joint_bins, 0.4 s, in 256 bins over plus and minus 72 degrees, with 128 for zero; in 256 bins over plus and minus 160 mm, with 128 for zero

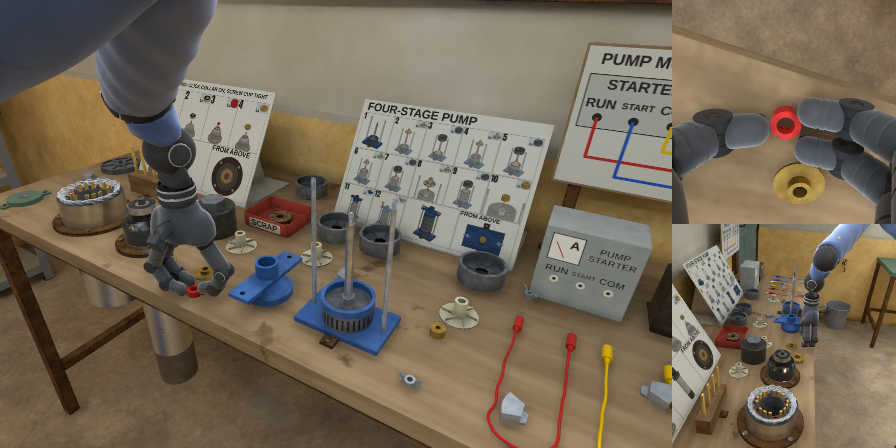R joints 122 24 -122 118 -62 18 61, 658 -64 10, 0 -1 -100, -49 87 -1, 18, tips 0 -22 159, 15 18 160, -15 19 160. Torso joints 479. Camera 407 -684 486, 62 63 -48, 72 -69 2

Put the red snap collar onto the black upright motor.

128 128 128 128 128 128 128 0 128 132 127 128 123 128 128 123 128 128
